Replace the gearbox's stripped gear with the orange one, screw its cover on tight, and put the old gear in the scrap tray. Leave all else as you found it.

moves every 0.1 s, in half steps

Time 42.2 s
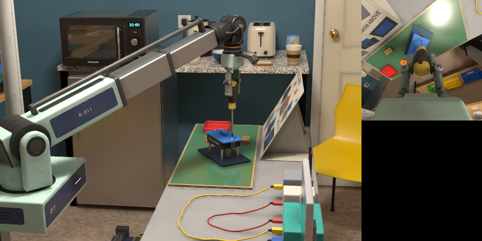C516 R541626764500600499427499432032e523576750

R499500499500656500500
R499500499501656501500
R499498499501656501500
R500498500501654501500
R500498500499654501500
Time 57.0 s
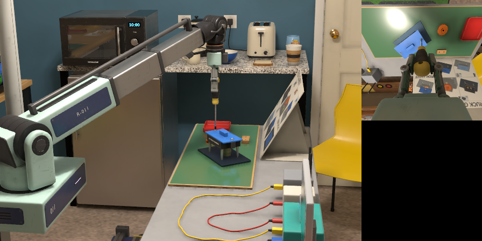C516 R528629794500600502502498600032e511578775

R500506500499342499500
R503506500499344499500
R501506501499344499500
R503506500500342500500
R503506500500342500500
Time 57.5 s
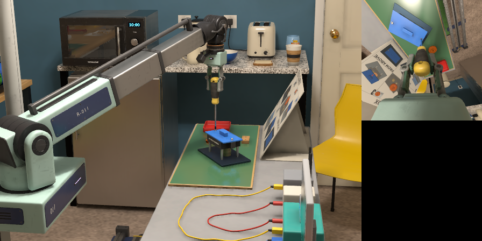C516 R528629794499600501412499547032e512578776

R503506500500342500500
R501506501500342500500
R501506501499342499500
R500506503499342499500
R500506503500342500500
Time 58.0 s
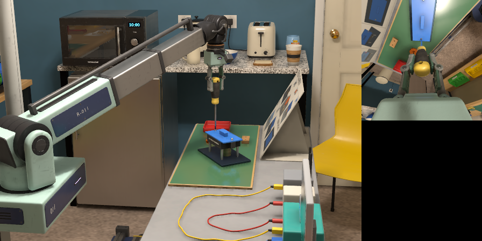C516 R528629794499600499419499441032e512578777

R501506501500342500500
R501506501500342500500
R500506500500344500500
R499506501500352500500
R500506500500392500500
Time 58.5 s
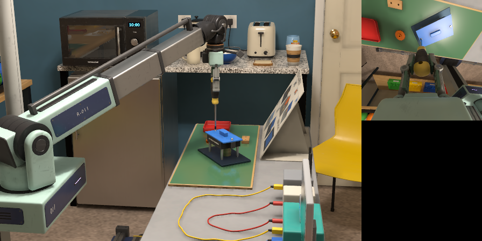C516 R528629794500600499515499401032e512578777

hold
R500506500500476500500
hold
hold
hold
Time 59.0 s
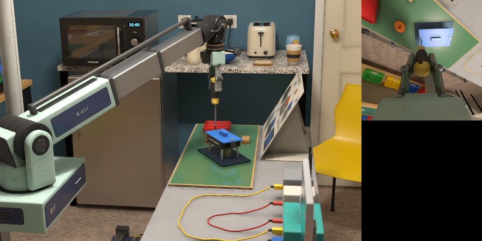C516 R528629794501600499541499409032e511578777

R500496500
R500488500500508500500
R500484500500548500500
R501482499500596500500
R501490499500634500500
R501496499500650500500
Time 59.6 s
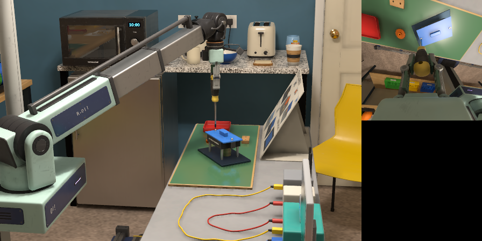C516 R528626794500600499500499400032e512576777

R500498500500654500500
R499500499500656500500
R500500500501656501500
R499500499501656501500
R499500499500654500500
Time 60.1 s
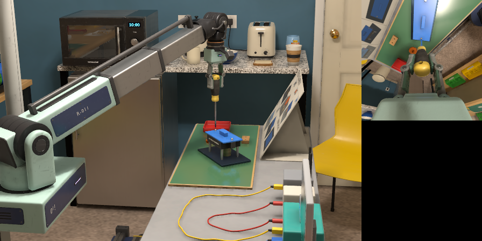C516 R528626794499600500416499446032e512576777

R499500499500654500500
R500500500500654500500
R500500500500656500500
R500500500501656501500
R497500500501656501500
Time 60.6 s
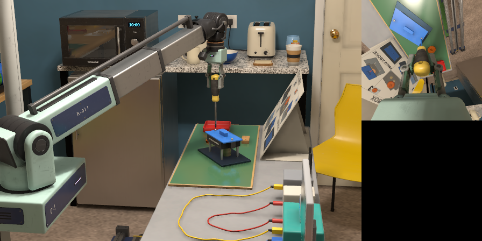C516 R528626794499600501420499560032e512576776

R497498500501654501500
R499498501500654500500
R500498500500654500500
R501500501500656500500
R500500500500656500500
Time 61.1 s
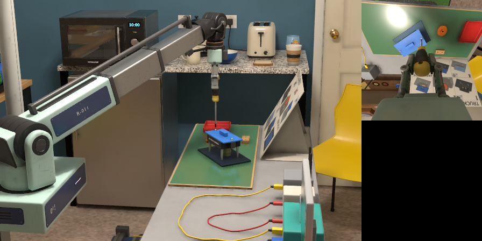C516 R528626794501600502518498598032e511576776

R499502501500656500500
R499506501500656500500
R501510501501646501500
R501516501501606501500
R501518501500550500500
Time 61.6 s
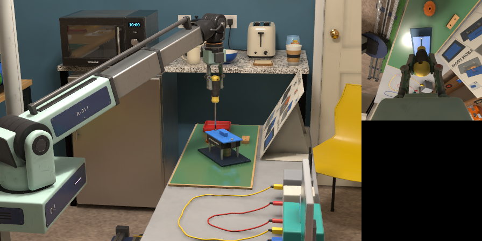C516 R528627794501600501592499540032e511577776

R500514500500472500500
R499508499500408500500
R500508497500366500500
R500506497500348500500
R500506500500344500500
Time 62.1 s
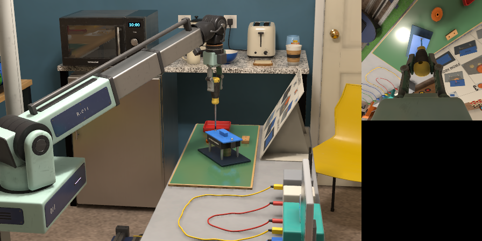C516 R528629794501600502564498577032e511578776

R500506500499342499500
R500506500499342499500
R501506499500342500500
R503506500500342500500
R503506500500344500500
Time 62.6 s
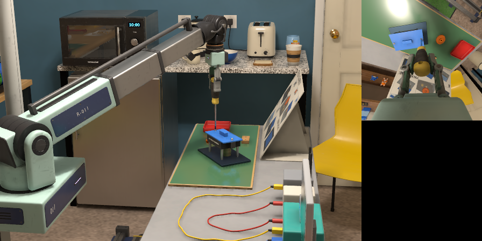C516 R528629794499600502459498591032e512578775

R501506501499344499500
R501506501499344499500
R501506501500342500500
R503506500500342500500
R503506500500342500500
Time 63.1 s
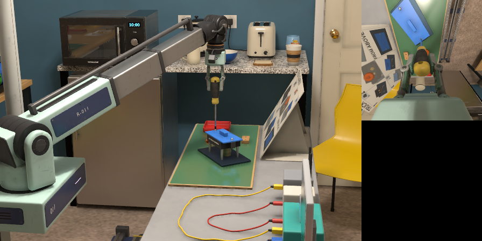C516 R528629794499600500400499504032e512578776

R501506501500342500500
R501506501500342500500
R500506503500342500500
R500506503500342500500
R499506501500342500500
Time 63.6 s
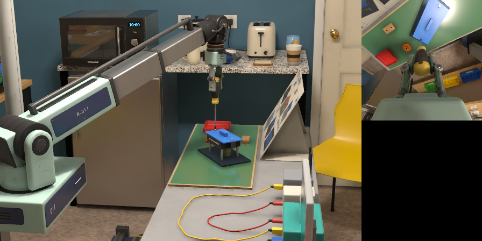C516 R528629794499600499452499412032e512578777

R499506501500344500500
R500504500500352500500
R500496500500392500500
R500488500500448500500
R500484500500526500500
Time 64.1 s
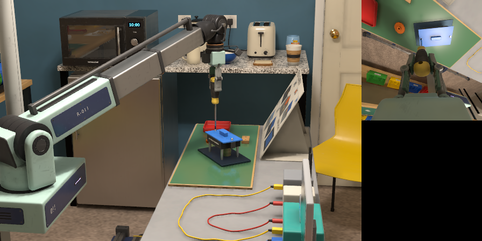C516 R528628794501600499536499407032e511578777

R500482500500590500500
R500490500500632500500
R501496499500650500500
R500498497500654500500
R500500497500656500500
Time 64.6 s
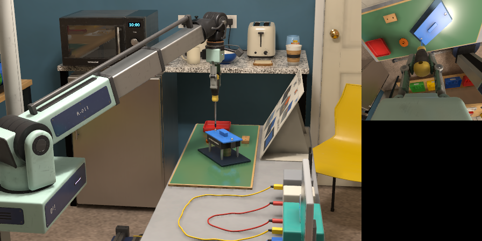C516 R528626794500600499457499410032e512576777

R499500499500654500500
R500500500500656500500
R500500500500654500500
R500500500501656501500
R499500499501654501500
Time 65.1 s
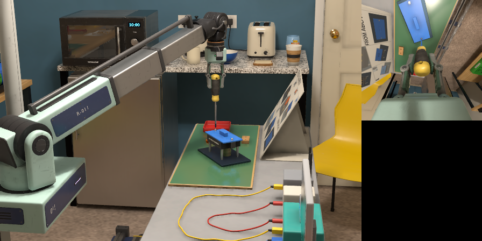C516 R528626794499600500400499498032e512576776

R499500499500656500500
R499498499500656500500
R499498501500656500500
R499500501500654500500
R499500501500654500500
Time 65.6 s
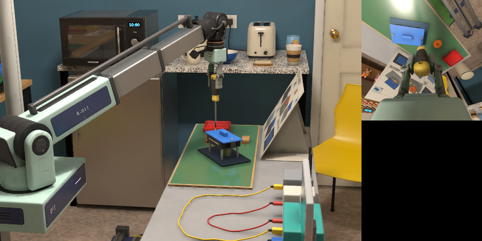C516 R528626794500600501454499589032e512576776

R499500501500654500500
R499500501500656500500
R500500500501656501500
R500500500501656501500
R500504500500656500500
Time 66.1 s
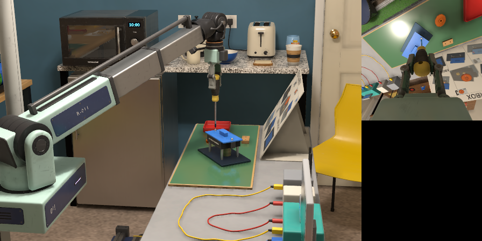C516 R528626794501600501559499581032e511576776

R501508501500646500500
R501508501500606500500
hold
R500500500
hold
